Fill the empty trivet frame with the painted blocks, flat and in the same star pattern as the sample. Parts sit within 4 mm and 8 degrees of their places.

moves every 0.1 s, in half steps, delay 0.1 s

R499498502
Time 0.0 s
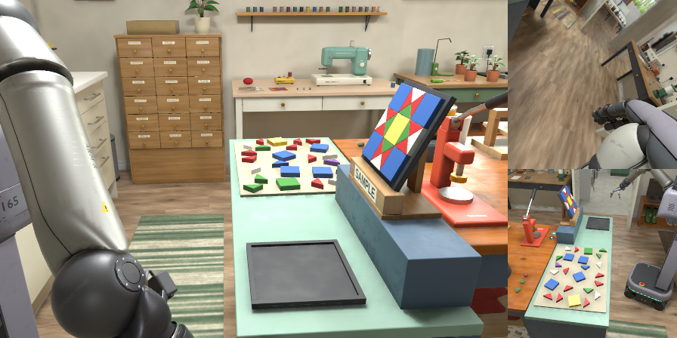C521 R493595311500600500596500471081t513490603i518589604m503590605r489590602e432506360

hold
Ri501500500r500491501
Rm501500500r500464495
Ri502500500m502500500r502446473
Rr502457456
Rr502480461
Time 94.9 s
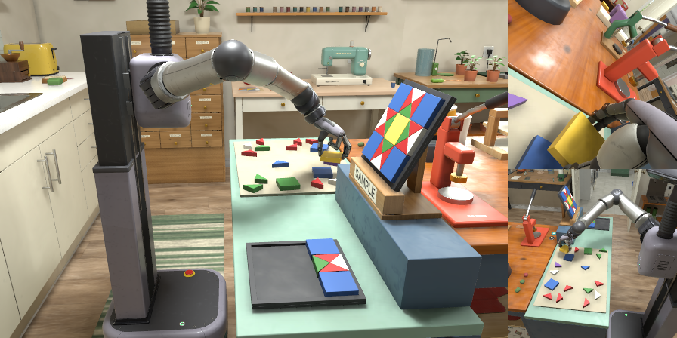C521 R555598531501600500594499466053t513506605i520571606m505571605r491536547e487527489

R419502364500528500500
R426502361500530500500
R430502359499532502500
R436504358499534502500
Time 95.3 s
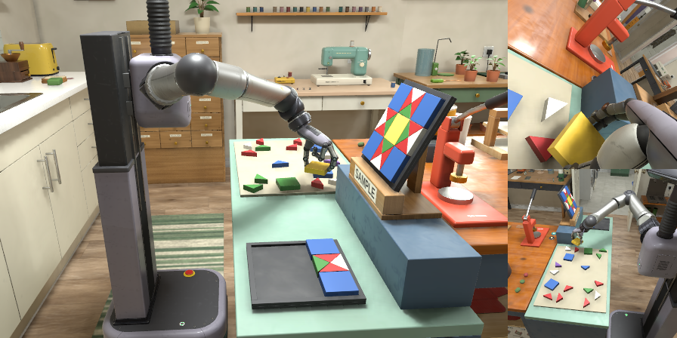C521 R542598507501600500587499451053t513506605i520571606m505571605r491536547e469533472

R440504356499538502500
R447504351499540502500
R451504349499542502500
R456504345499544502500e432580499
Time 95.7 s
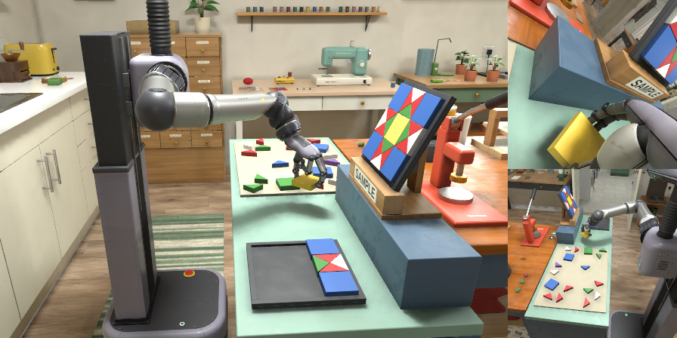C521 R531598479501600501572499431053t513506605i520571606m505571605r491536547e445554463

R460504343499546502500
R466502342498548503500
R470502340499550502500
R474502341499552502500
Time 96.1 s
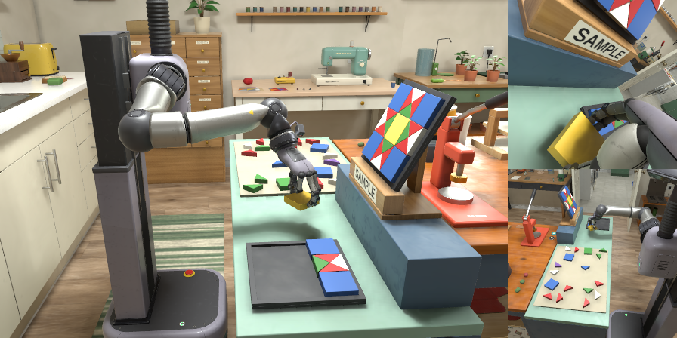C521 R525598453501600501551500414053t513506605i520571606m505571605r491536547e438562463

R477504340499552502500
R482510347499550502500
R484520358497548501500
R487532382497542501500
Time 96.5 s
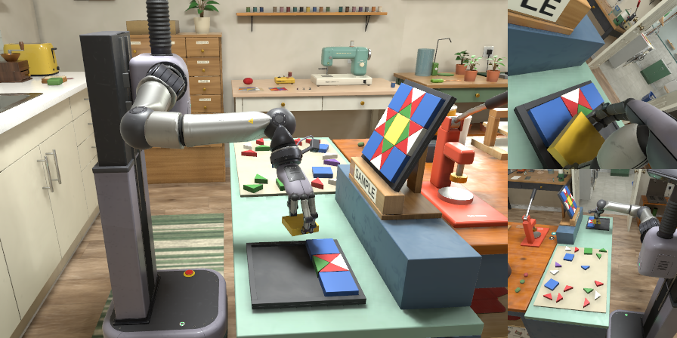C521 R522599430500600501527501404053t513506605i520571606m505571605r491536547e439560463

R489540407497532501500
R493536439497520501500
R497528466
R497516486498506499500
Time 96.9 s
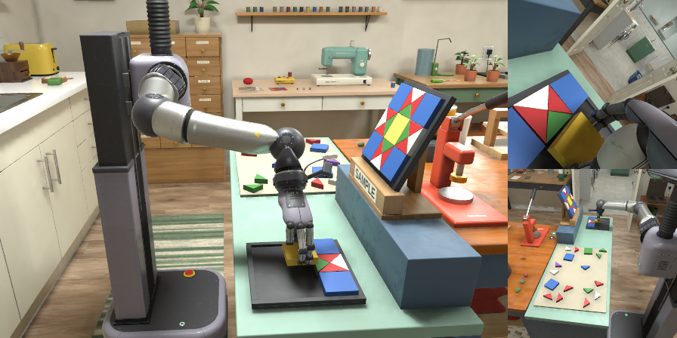C521 R521606414500600501509501400053t513506605i520571606m505571605r491536547e447552463

hold
hold
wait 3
R499500502
R497500501
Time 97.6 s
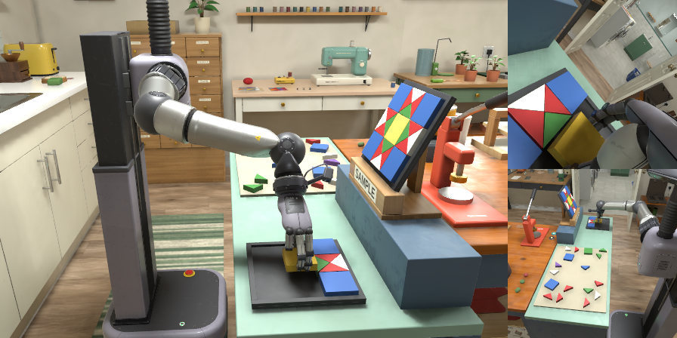C521 R521607413500600500508500400053t513506605i520571606m505571605r491536547e447551463

Rt502512500i501495500m499493499
hold
hold
hold
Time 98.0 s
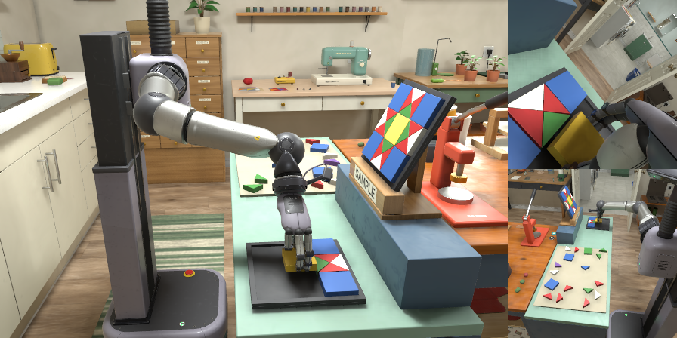C521 R520607413500600500508500400053t514506605i521571606m505571605r491536547e447552463

Rt499512499
R501502503
R501506503
R501510503
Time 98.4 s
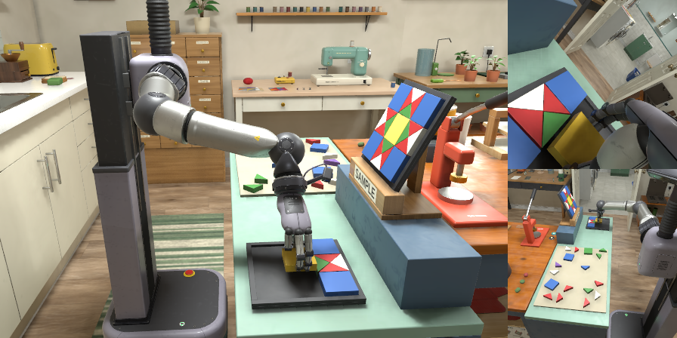C521 R520607413500600500508500400053t513506605i521571606m505571605r491536547e447552463

R501512503
R501514503
R501514503
R501512503
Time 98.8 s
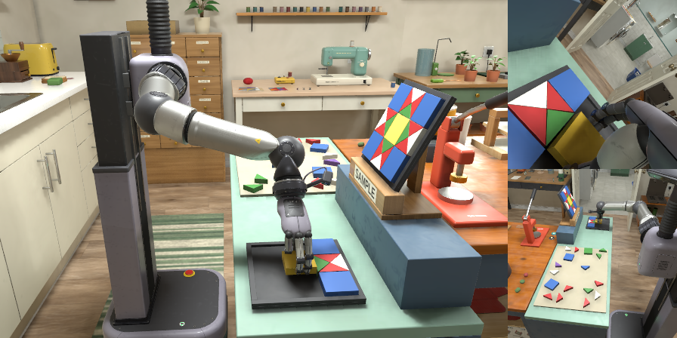C521 R520609414500600500508500400053t513506605i521571606m505571605r491536547e448551463

R503512502
R503512502
hold
hold
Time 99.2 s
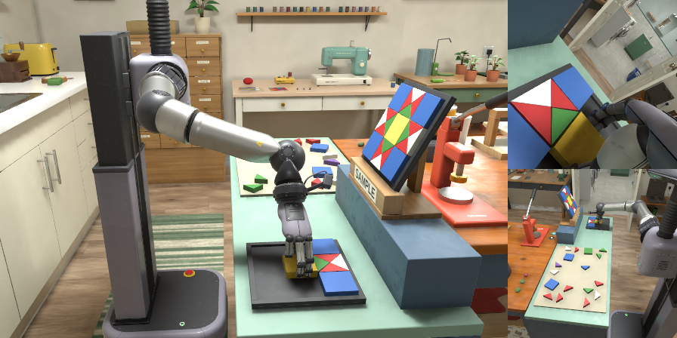C521 R521611414500600500508500400053t513506605i521571606m505571605r491536547e449551463

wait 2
Rt500506500i500497500m500496499
Rt500501500i500499500m500499500
R499500502t500499500i500501500m500501500
R499498502t500498500i500503500m500503500
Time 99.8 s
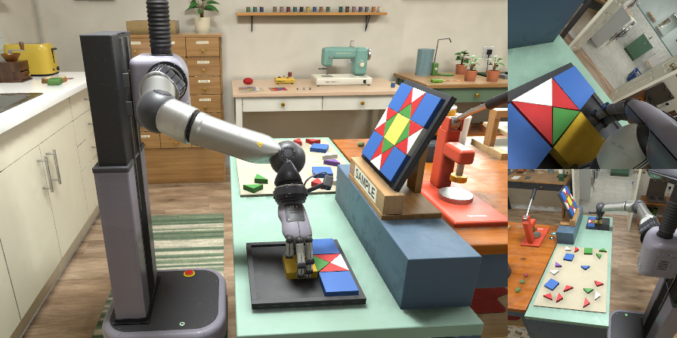C521 R521611414500600500508500400054t513504605i521571606m505571605r491536547e449550463

R501490503t500497500i500504500m500504500
R499478504500498500500t500493500i500508500m500509500r500499502
R500462514500494500500t500495500r500498505
R501450530499488502500i499504500m500505500r501498506
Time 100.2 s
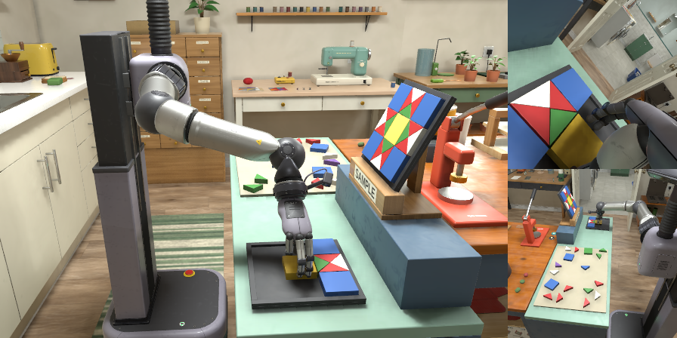C521 R521608414500600500509500400069t513498605i521579606m505580605r491535549e447552463

R505448559500476500500r501499505
R507452588500464500500i499501500r500499503
R508468618500452500500r500500502
R511482642500442500500
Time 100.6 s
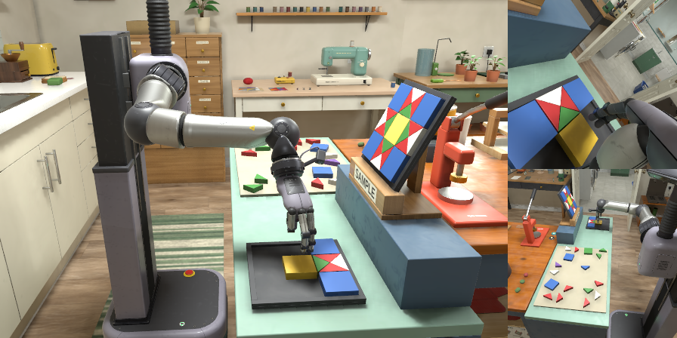C521 R522601425500600500523500403071t513498605i520581606m505581605r492534554e442557463

R513494657500434500500r500500501
R515500664500432500500e475534507
R516502667500430500500
R517504668500430500500
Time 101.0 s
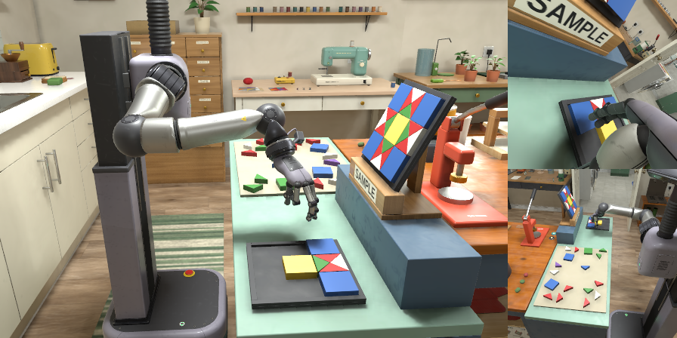C521 R524599451500600500557499418071t513498605i520581606m505581605r492534555e435564464

R519504669502430501500
R520504667502430501500
R523504667502430501500
R525504668502430501500
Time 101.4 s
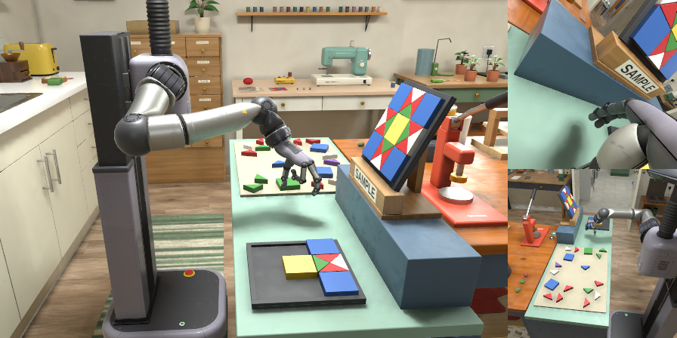C521 R527599478501600499585499448071t513498605i520581606m505581605r492534555e436564463

R527504668502430501500
R530506667502430501500
R531506665502430501500
R534506665502430501500
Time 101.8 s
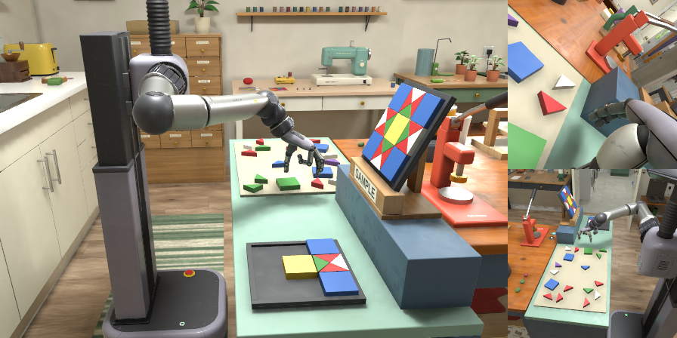C521 R533599510501600499600499492071t513498605i520581606m505581605r492534555e452546464

R537506664502430501500
R538506666502430501500
R541506665502430501500
R541504665502430501500
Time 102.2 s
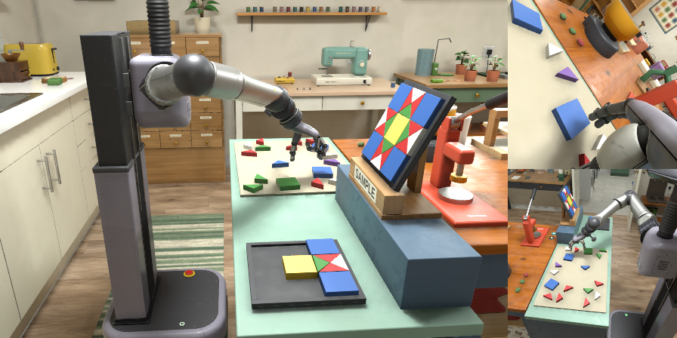C521 R538599534501600499596500528071t513498605i520581606m505581605r492534555e467533471

R544504665502430501500e607464606
R547504664502430501500e600486608
R550504664502430501500e593510608
R551504662503432499500e588538608
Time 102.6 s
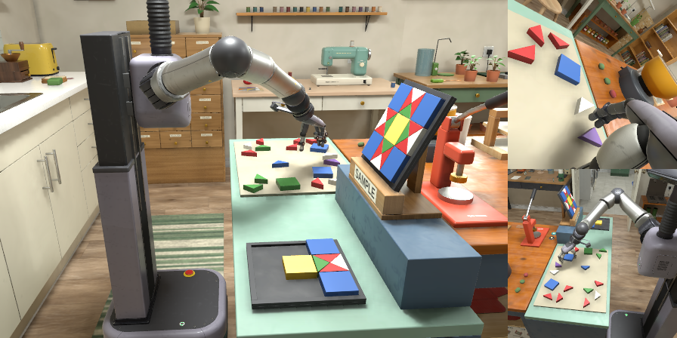C521 R546599561500600498577501564071t513498605i520581606m505581605r492534555e486525489

R549512658503434499500e580562606
R545522648504438501500e570580607
R536538623504448501500e555584599
R528548597504460501500
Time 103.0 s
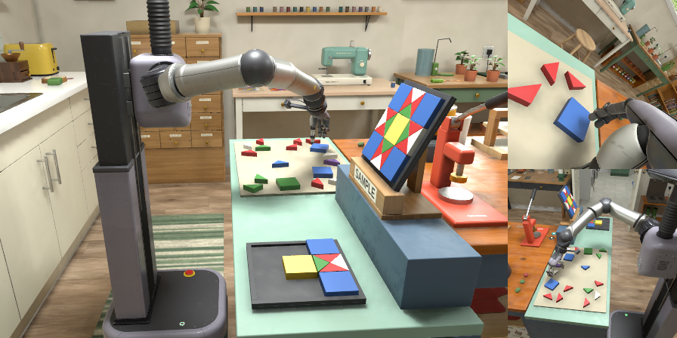C521 R555601586500600499547501588071t513498605i520581606m505581605r492534555e501534507

R517546563503474499500
R508536535
R503520514
R501510506501498498500
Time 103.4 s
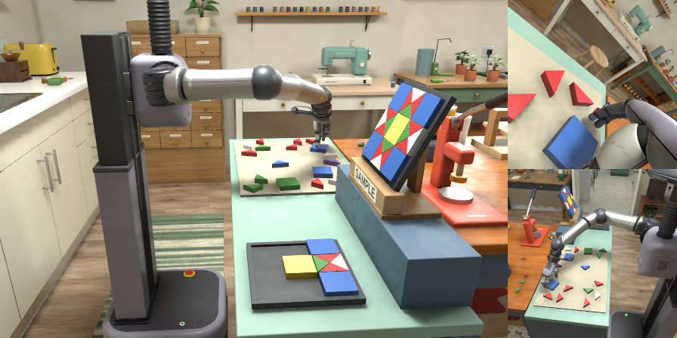C521 R558608596500600500533500594071t513498605i520581606m505581605r492534555e506545519

hold
R499502502
hold
hold
R500514500t500504500i500497500m500495500
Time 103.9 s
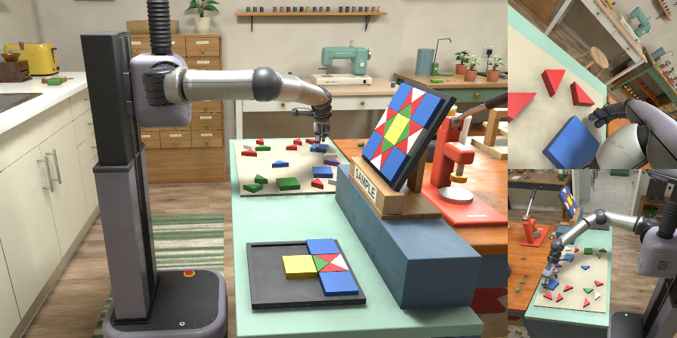C521 R558608597500600500533500595071t513498605i520581606m505581605r492534555e506546520

R500526500
R500524500t500504500i500497500m500495500
R499514502t500504500i500497500m500495500
Rt500504500i500497500m500495500
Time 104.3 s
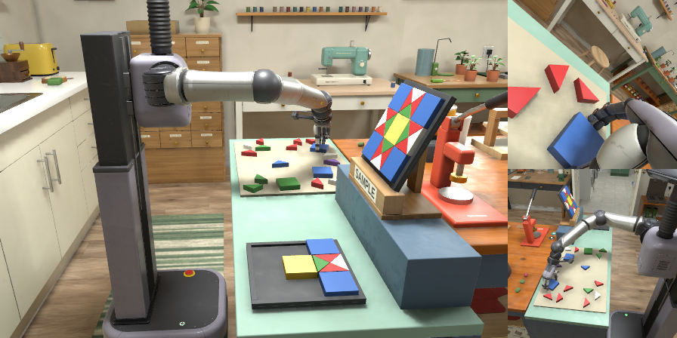C521 R558611596500600500533500594061t513502605i520577606m505575605r492534555e506548520

Rt500504500i500497500m500495500
Rt500504500i500497500m500495500
Rt500499500i500497500m500500499
Ri500497500m500501500
Ri500497500
Ri500497500
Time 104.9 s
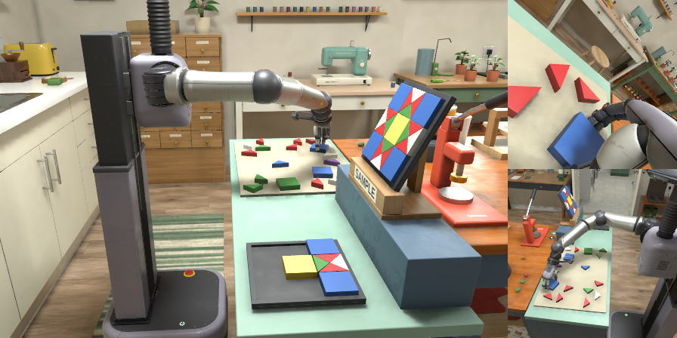C521 R558612597500600500533500594057t513504605i519572606m505573605r492534555e506548520

Ri500497500
Rt500504500i500501500m500498500
Rt500509500i500499500m500496499r500500498
R498500499t500513500i500496500m500494499
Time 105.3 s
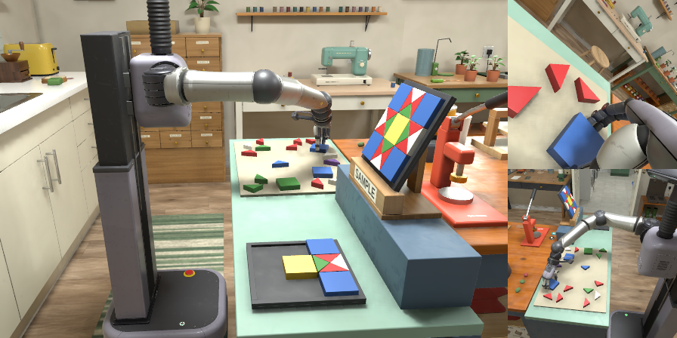C521 R558612597500600500533500594055t513505605i520572606m505572605r492534555e506548520

Rt500510500r500500497
Rt500511499i500493499m500493499
R497502501r500500498
Rr500500498
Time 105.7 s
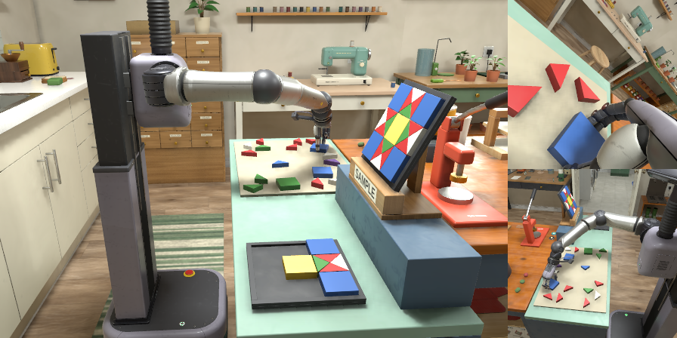C521 R558611596500600500533500594053t513506605i520571605m505571605r492534552e506548520

Rr500500498
hold
R499494502t501512500i499495500r500500498
R499484502
R496468495500504500500
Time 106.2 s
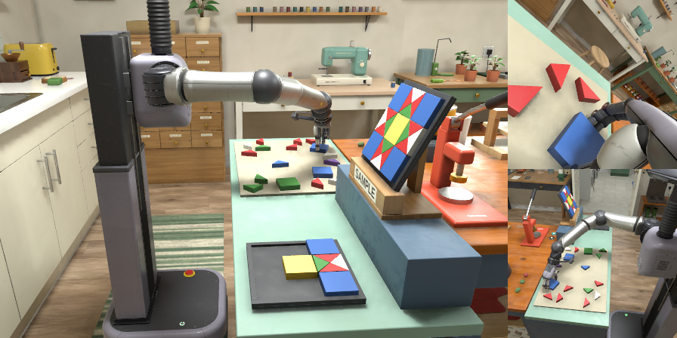C521 R558611596500600500533500594053t513505604i520571605m505571605r492534549e506547520

R493454483500508500500r500501498
R487446459500516500500
R480446430500528500500e473438430
R473458399500540500500e456430409
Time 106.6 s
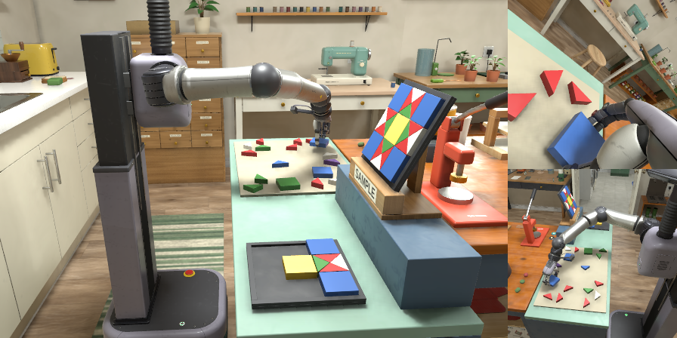C521 R557605594500600500537500593053t513505605i519571605m505571605r492535548e505542516

R465476371500552500500r500501499e439428395
R458490354500558500500e426432393
R456496345499562502500e417444396
R456500343501564503500e408462397
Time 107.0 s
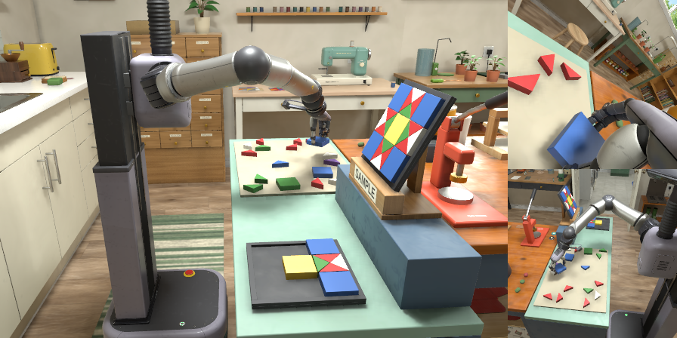C521 R551599570501600500564499577053t513505605i519571605m505571605r492536546e492528495

R456502343501566503500e403484398
R455502340500566500500e394510397
R455502340500566500500e385534399
R458502339497564501500e381552408
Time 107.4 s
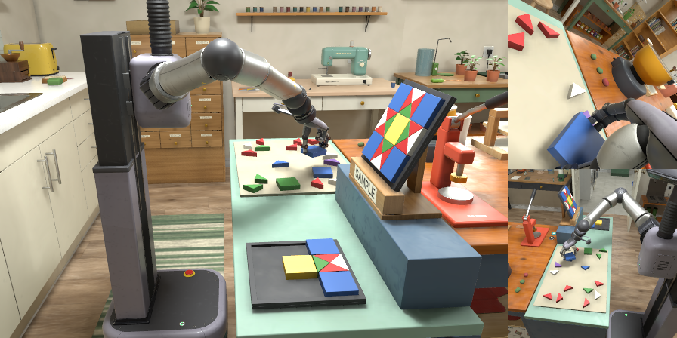C521 R544599542500600501588499547053t513505605i519571605m505571605r492536546e475528477

R458502339497564501500e376574419
R458502339497566501500
R458504339499566502500
R458504339499566502500e382640469
